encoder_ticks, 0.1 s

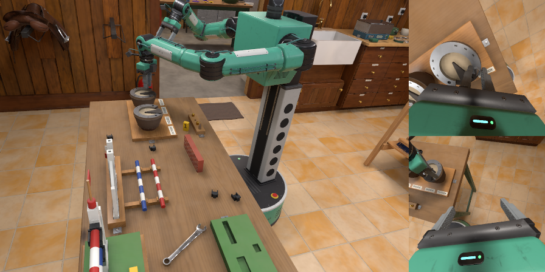R joints -1 72 27 135 -102 89 26, 456 -413 266, 56 12 -82, 20 -98 0, 110. L joints 83 -10 -84 58 80 -92 -165, 626 -171 119, 0 1 -100, -78 -63 0, 21. Torso joints 657. Base. Camera 1030 1105 698, -43 -72 -55, -88 46 9
2036,2863,2350,3587,882,3066,2339,110,2991,1938,1088,2703,2961,1000,176,21,657,0,0,2048

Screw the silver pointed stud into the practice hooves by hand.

2036,2863,2350,3587,882,3066,2339,110,2992,1939,1089,2706,2961,999,178,21,657,0,0,2048
